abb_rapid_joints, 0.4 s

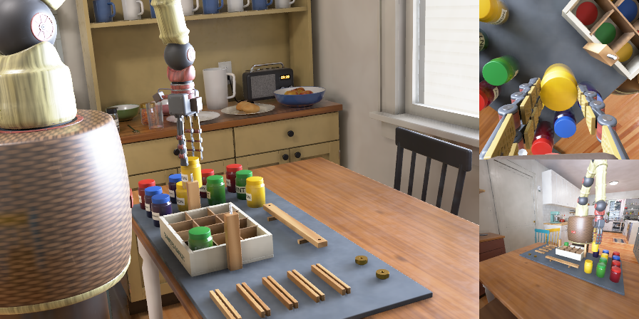R joints -46 41 8 118 -1 13 81, 367 346 196, 0 0 -100, -56 -83 0, 49. Torso joints 405. Camera 224 -1235 608, 17 95 -26, 98 -20 -7
MoveAbsJ [-45.8,40.6,7.7,118.2,-1.3,13.2,81.1], vmax, fine, tool0;
g_MoveTo 48.5;
Set_torso [404.9];

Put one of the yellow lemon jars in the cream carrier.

MoveAbsJ [-45.9,38.7,7.2,118.8,-1.2,15.2,81.1], vmax, fine, tool0;
g_MoveTo 44.7;
